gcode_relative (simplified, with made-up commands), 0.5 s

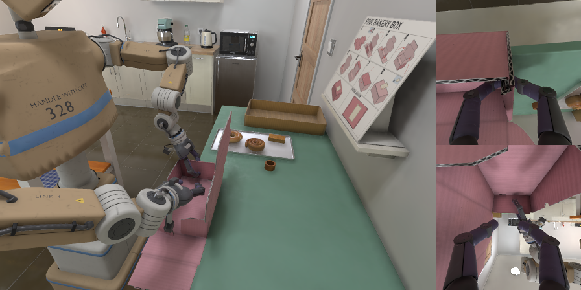R 442 -67 129, 5 89 -45, -100 6 0, 36, tips 0 -27 146, 0 26 147. L 428 117 32, 46 2 -89, 1 100 3, 2, tips 0 10 141, 0 -10 140. Base. Camera 605 -557 573, -14 84 -52, 98 17 2

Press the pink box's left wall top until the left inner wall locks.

T1 G91 G1 X7.2 Y67.1 Z-4.3 A-3.7 B0.0 C-0.8 S17.2
T1 M100 (thumb) 0.0 6.6 -0.1
T1 M100 (index) 0.0 -7.0 0.0
T2 G91 G1 X0.0 Y0.0 Z0.0 A0.0 B0.0 C0.0 S0.0
